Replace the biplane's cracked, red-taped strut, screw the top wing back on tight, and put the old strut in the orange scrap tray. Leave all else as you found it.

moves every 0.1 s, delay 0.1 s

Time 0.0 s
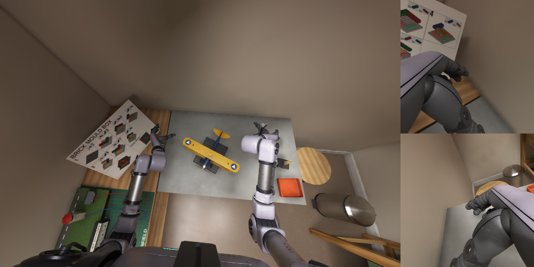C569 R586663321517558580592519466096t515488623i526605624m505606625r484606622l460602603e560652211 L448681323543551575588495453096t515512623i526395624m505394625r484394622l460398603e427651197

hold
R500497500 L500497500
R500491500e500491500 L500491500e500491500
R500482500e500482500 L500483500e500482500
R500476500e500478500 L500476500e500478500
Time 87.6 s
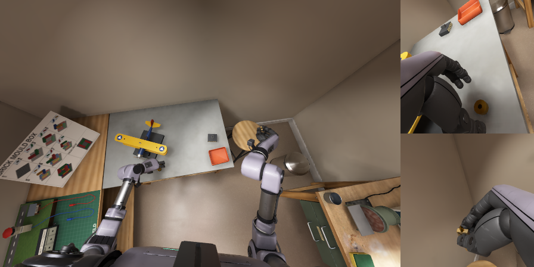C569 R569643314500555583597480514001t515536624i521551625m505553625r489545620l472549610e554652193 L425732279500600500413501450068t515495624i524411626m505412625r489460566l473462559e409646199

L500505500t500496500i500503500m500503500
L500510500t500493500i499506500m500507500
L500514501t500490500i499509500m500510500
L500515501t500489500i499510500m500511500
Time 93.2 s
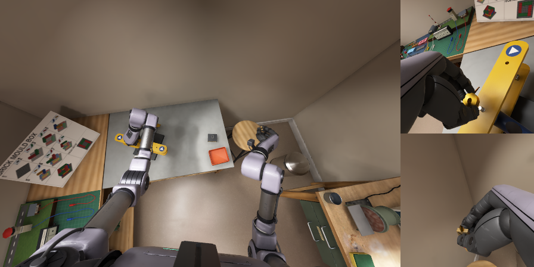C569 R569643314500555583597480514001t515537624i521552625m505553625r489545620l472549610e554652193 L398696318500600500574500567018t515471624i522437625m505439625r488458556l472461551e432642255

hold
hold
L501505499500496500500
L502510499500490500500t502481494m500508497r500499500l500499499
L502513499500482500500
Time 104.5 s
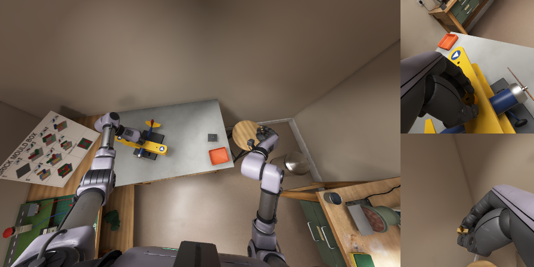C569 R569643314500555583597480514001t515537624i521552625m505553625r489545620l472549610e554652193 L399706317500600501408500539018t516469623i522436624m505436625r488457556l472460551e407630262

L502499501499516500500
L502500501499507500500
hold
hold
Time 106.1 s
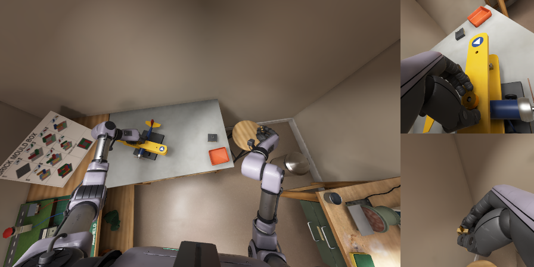C569 R569643314499555583597480514001t515537624i521552625m505553625r489545620l472549610e554652193 L399706317498600499409498459034t515478624i523427625m505429625r489460561l473461555e393637232

L501500501501445499500l500501503
L501500501502445500500l500501502
L501500501502447500500r500500501
L501500501501447500500
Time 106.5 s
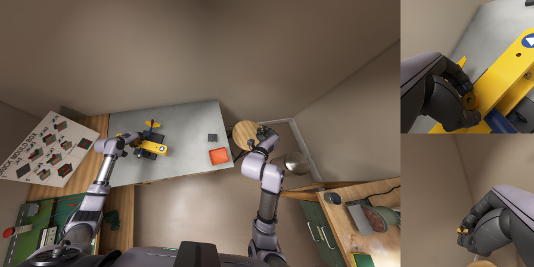C569 R569643314500555583597480514001t515537624i521552625m505553625r489545620l472549610e554652193 L399706317500600499467499406035t515478625i523428626m505428625r489460565l473463559e400643216

L500500501501445501500
L500500502501445502500
L500500502500444501500
L499500502500444501500
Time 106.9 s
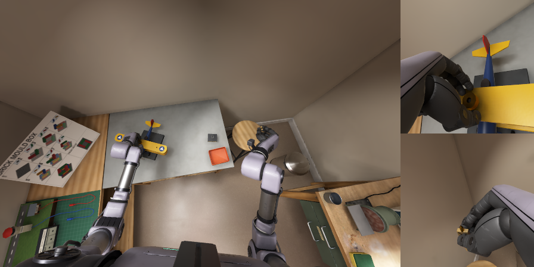C569 R569643314500555583597480514001t515537624i521552625m505553625r489545620l472549610e554652193 L399706318501600500546499411035t515478625i523428626m505428625r489460566l473463559e419650216

L499500501500445502500
L500500501499443502500
L500499501499444501500
L499499501499444501500
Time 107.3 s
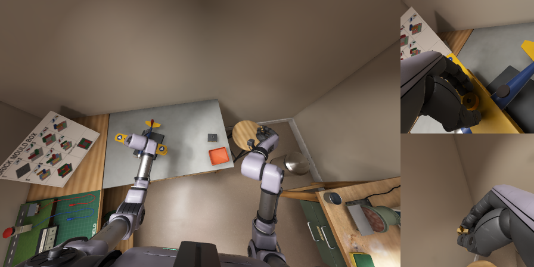C569 R569643314500555583597480514001t515537624i521552625m505553625r489545620l472549610e554652193 L399706318501600500597499475035t515478625i523428626m505428625r489460566l473463559e432650233

L499499501499444501500
L500499501499444501500
Rt505522491 L499499500499443500500
L499498499499445500500
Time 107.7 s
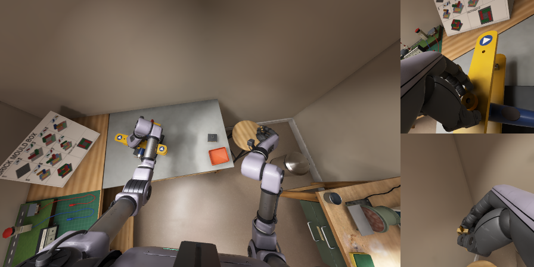C569 R569643314500555583597480514001t515537624i521552625m505553625r489545620l472549610e554652193 L399706318500600501584499555035t515478625i523428626m505428625r489460566l473463559e434642255

L499498499498453500500
L499498500498463500500
L500499500499477500500
L500499500
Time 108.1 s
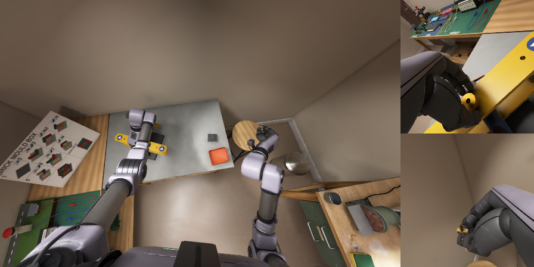C569 R569643314500555583597480514001t516537624i521552625m505553625r489545620l472549610e554652193 L398706318499600500534500594035t515478625i523428626m505428625r489460566l473463559e430632269

hold
L500500499500500499500
hold
L500500500
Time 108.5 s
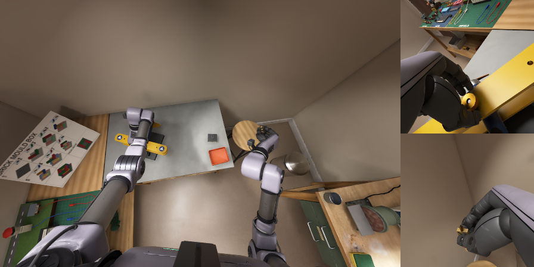C569 R569643314500555583597480514001t516537624i521552625m505553625r489545620l472549610e554652193 L398706318500600500531500595035t515478625i523428626m505428625r489460566l473463559e430632269

hold
Lt500498500i500502500
Lt500495500i499505500m500504501
Lt500491500i499508500m500507501
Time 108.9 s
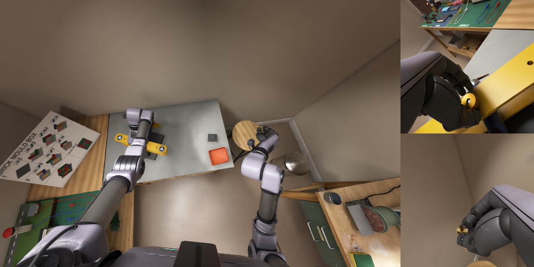C569 R569643314500555583597480514001t516537624i521552625m505553625r489545620l472549610e554652193 L398706318500600500531500595033t515477625i523429626m505429625r489460566l473463559e430632269

L500500500500501500500t500494500m500510500
Lt500495500i499506500m500506500
L500500500500502500500t500498499i500502499m500502499
L500500501500503500500t501490497i500505498m500504497r500500499l500500499
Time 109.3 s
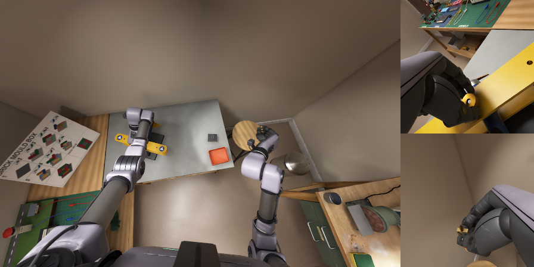C569 R569643314500555583597480514001t516537624i521552625m505553625r489545620l472549610e554652193 L398705318500600500533500595020t515472625i522437626m505436626r489460566l473463559e430632268

Rt503522491 L501500501500508500500t502483494i499507497m500508496r500500497l500500497
L501500501500517500500t501484495
L500500501500532500500t501487496m500507497r500500497l500500497
L500500501500547500500t500486496i499508498m500508497r500500497l500500498
